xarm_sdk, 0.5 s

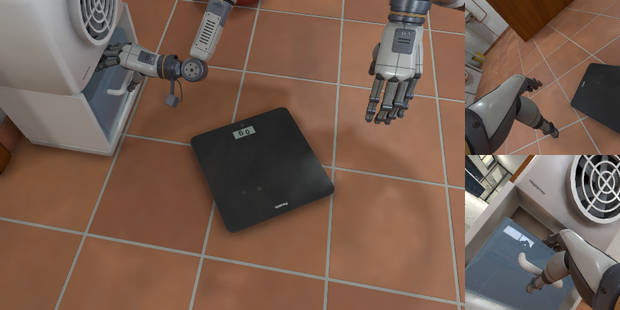R 279 -536 168, 1 -78 -63, 1 -63 78, 81, tips 15 -12 123, 22 85 128, 3 83 127, -14 81 124, -30 85 110. L 371 72 340, 0 0 -100, -100 0 0, 96, tips 15 12 123, 21 -106 124, 4 -106 125, -13 -107 122, -28 -104 102. Camera 893 -107 920, -50 -9 -86, -18 98 0
right.set_servo_cartesian([278.7, -535.5, 167.7, 129.1, 0.4, 0.7])
right.set_gripper_position(717)
right.move_thumb(15.0, -12.1, 123.0)
right.move_index(22.2, 84.5, 128.3)
right.move_middle(3.1, 83.2, 126.7)
right.move_ring(-13.9, 80.9, 123.6)
right.move_little(-30.4, 85.4, 109.7)
left.set_servo_cartesian([370.6, 72.1, 339.6, -180.0, 0.0, -90.0])
left.set_gripper_position(850)
left.move_thumb(15.1, 12.0, 123.1)
left.move_index(21.1, -105.7, 124.2)
left.move_middle(4.0, -106.2, 125.3)
left.move_ring(-12.6, -106.9, 121.5)
left.move_little(-28.2, -104.4, 102.2)

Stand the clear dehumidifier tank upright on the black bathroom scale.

right.set_servo_cartesian([278.7, -535.4, 167.7, 129.1, 0.4, 0.7])
right.set_gripper_position(523)
right.move_thumb(14.9, -12.0, 123.1)
right.move_index(20.4, 59.9, 124.9)
right.move_middle(4.0, 62.5, 125.4)
right.move_ring(-12.8, 65.4, 121.6)
right.move_little(-27.8, 76.4, 109.4)
